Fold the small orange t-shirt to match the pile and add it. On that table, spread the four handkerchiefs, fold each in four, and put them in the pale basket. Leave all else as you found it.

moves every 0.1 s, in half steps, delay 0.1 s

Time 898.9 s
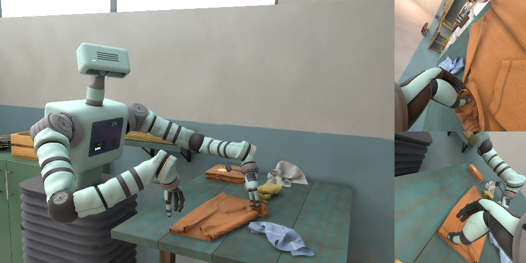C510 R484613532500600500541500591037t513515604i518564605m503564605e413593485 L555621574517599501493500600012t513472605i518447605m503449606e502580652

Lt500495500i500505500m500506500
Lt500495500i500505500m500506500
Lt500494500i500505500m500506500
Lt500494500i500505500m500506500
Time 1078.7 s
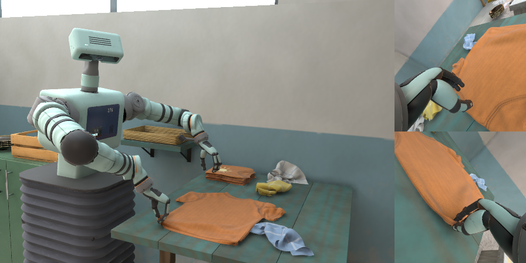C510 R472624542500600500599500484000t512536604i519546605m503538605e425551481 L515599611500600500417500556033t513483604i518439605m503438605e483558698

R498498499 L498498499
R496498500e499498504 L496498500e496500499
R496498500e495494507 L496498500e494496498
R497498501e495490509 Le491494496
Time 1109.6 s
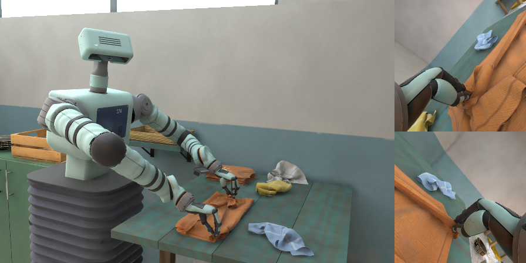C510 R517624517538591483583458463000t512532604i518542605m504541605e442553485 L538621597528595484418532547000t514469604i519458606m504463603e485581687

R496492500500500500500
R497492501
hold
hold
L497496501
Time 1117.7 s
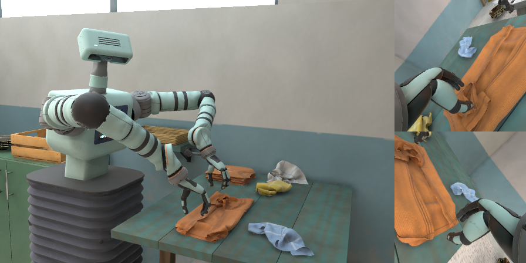C510 R501609523500600501600500502037t513514604i518564605m503564605e434526477 L524609588502600499417502556033t513484604i517439606m503438605e509534669

L552512477489500485500t500496500i500506500m500505500e506524485
L548516480488500482500t500496500i500506500m500505500
L539520483488500480500i500506500m500505500
L528526487489500483500t500496500i500507500m500505500
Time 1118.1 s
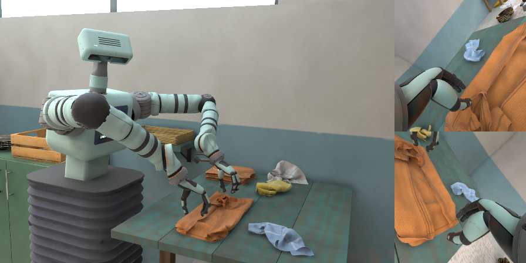C510 R501609523500600501600500502037t513514604i518564605m503564605e434526476 L536612583513599491418516555021t513479604i517446606m503444605e510540667

L517530489489500485500t500496500i500507500m500505500
L513534490491500486500t500496500i500507499m500505500
L507536492491500486500t500496500i500507499m500505500
L501526496492500488500t500496500m500505500
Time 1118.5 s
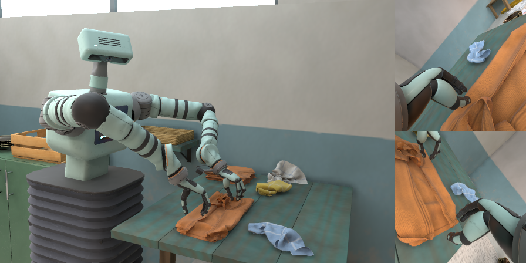C510 R501609523500600501600500502037t513514604i518564605m503564605e434526476 L540620580524596484420529553010t513474604i517455605m503450605e509551666

L495514502494500493500t500496500m500505500
L484506507497500497500t500495500i500504499m500505500
L477502510t500495500i500504499m500506500
L473502513t500495500m500506500e497500507
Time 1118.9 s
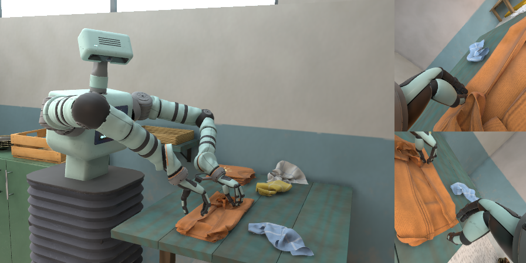C510 R501609523500600501600500502037t513514604i518564605m503564605e434526476 L539623581528594481422534552000t513470605i518459605m503456606e508555668

L473500515t500495500m500505500
L475498516t500494500
L475498514t500493499
L475498514t500491499m500501499
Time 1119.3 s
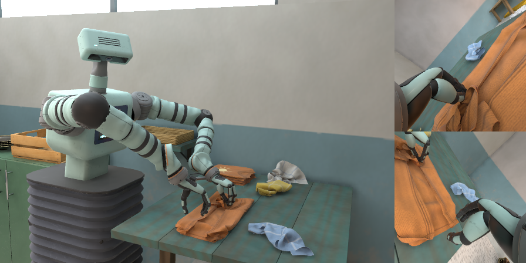C510 R501609523500600501600500502037t513514604i518564605m503564605e434526477 L533624584528594481422534552000t513467606i518459605m503461606e507555670

L475496514t501487495i499506497m500504497
L475496514t503474488i498515493m501509495
L473498513t505462478i496525486m502513492
L475496514t506461475i496527483m502513491
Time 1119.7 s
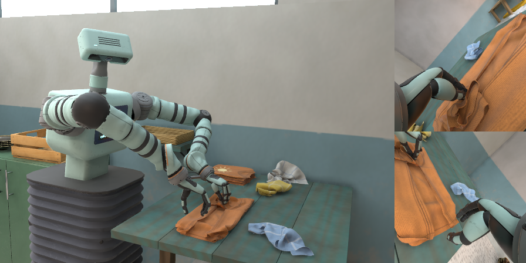C510 R501609523500600501600500502037t513514604i518564605m503564605e434526477 L528624587528594481422534552000t512462604i518458605m503463605e505556674

L478496513
L481496510502502501500t507465477i496523485e501492503
L483490506505504504500
L485476501509508510500
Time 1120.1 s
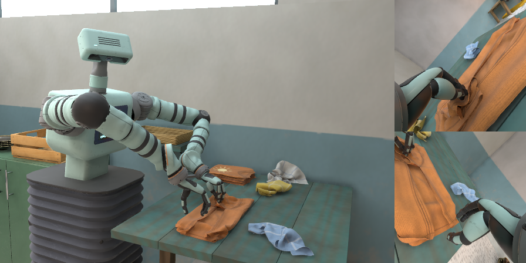C510 R501609523500600501600500502037t513514604i518564605m503564605e434526477 L524623589528594482422533553000t512458603i518462604m503463605e505554675

L488462498509510514500
L488462498508510514500
L492470499507508509500
L496482499
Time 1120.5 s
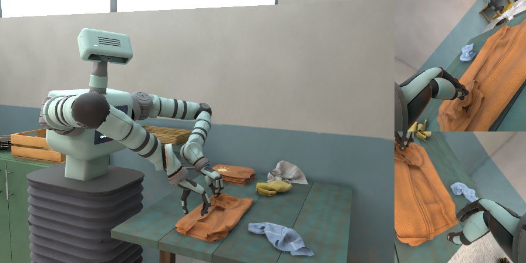C510 R501609523500600501600500502037t513514604i518564605m503564605e434526477 L521617589518597486424523561000t512458603i518462604m503463605e506545676

Lt501505501i500496502m500496501
L498496499t500506501i501496502
Lt500505500
Lt499502499i500502499
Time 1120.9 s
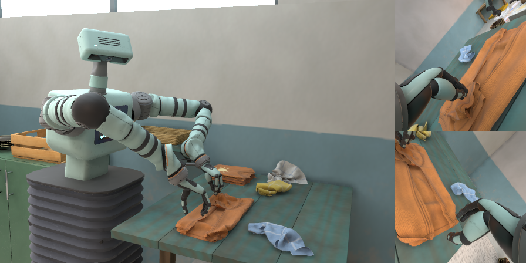C510 R501609523500600501600500502037t513514604i518564605m503564605e434526477 L521616589517598487424521562000t512461604i519457606m503460605e506545675

R496498500 L497496497502502501500t499503500i501500500m499497501
R489498502498496499500 L496490483503506503500t499509501i501493502m499491501
R481498504500490500500 L497482464505510504500t499518501i502483503m498480503
R474498505500486500500 L495476442508518507500t499523500i500478501m499477502e521472446
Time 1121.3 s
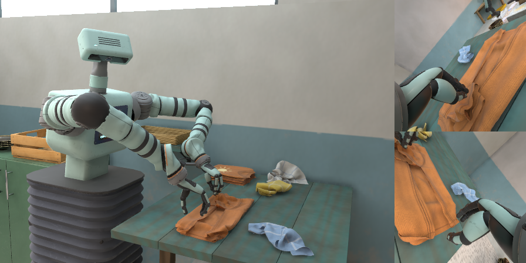C510 R500609524500600500600500504037t513514604i518564605m503564605e433526476 L520614586514598488426519564000t511466604i520455606m503455606e508543672

R470500505500484500500 L493472429509522510500t500517500m501484499e522464431
R471502508500482500500 L494474422510524508500i499490498m501493498e520464426
R471502508500482500500 L494478422512524509500t501503500i499496498
R475500510500482500500 L496482423511524511500
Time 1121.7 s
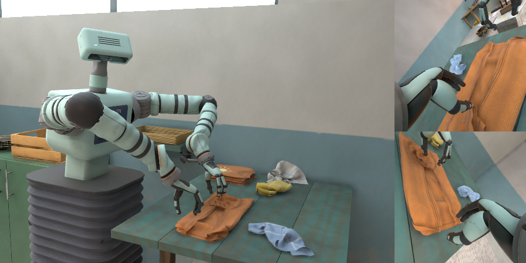C510 R494610525500600500599500517037t513514604i518564605m503564605e429526474 L519610571506600494437509577038t511486604i520436607m503436606e512535656

R479500511500482500500 L496488423510524508500t501500500i499500499
R482500508500482500500 L496492423507524505500i499500500
R482502508502484501500 L495496425503522503500t501499501i499500500m501500500
R484504509500484500500 L497500426499520502500
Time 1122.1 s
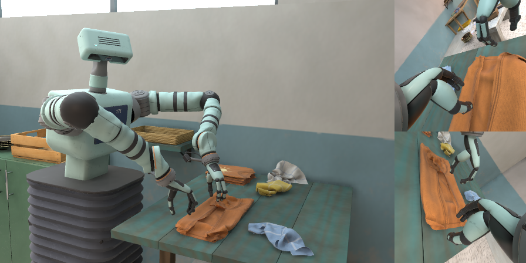C510 R489611527500600500595500530037t513514604i518564605m503564605e427525472 L519609553500600501452499588038t512486604i518436606m503436606e513532638

R486504509500484500500 L497502424498520499500
R487504512499486502500 L497506426498520499500
R489504511499486502500 L497510426498520499500e483516429
R491506512500484500500 L499514425498520499500
